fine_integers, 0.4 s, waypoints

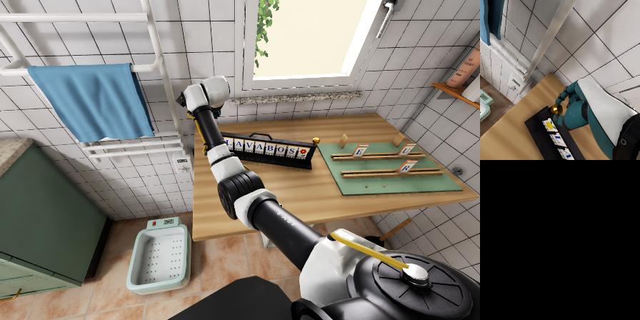R 694 -219 125, 0 0 -100, 99 -13 0, 10, tips 10 29 125, 20 63 125, 7 45 69, -10 42 61, -22 41 56. Base. Camera 91 -40 570, 62 -33 -72, -45 -89 2
69442,-21894,12488,23605,20681,-45,991,993,2925,12485,1975,6326,12500,660,4507,6943,-969,4215,6110,-2156,4115,5556,0,0,0

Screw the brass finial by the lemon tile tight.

69417,-21843,12547,23605,20668,-30,1472,1558,2483,12396,1546,6812,12482,660,4502,6858,-970,4212,6113,-2097,4121,5479,12,9,5
